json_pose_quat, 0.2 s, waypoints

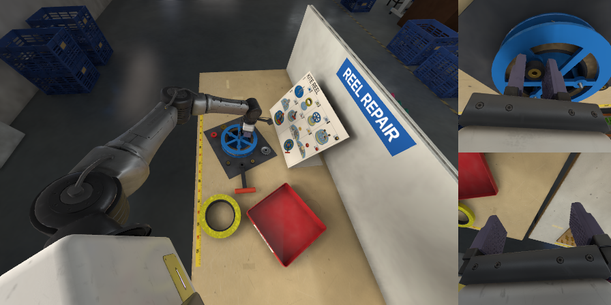R 400 -340 361, 0 0 -100, 0 -100 0, 94. L 592 393 69, 0 0 -100, -78 -63 0, 27. Head 52 60. Camera 200 52 742, 30 39 -87, 79 -61 0
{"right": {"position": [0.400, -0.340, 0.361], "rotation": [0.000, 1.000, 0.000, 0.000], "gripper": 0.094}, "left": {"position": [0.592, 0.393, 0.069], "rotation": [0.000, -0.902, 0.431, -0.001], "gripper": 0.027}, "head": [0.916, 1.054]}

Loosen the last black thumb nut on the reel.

{"left": {"rotation": [0.000, -0.904, 0.428, 0.000], "gripper": 0.042}, "head": [0.913, 1.053]}
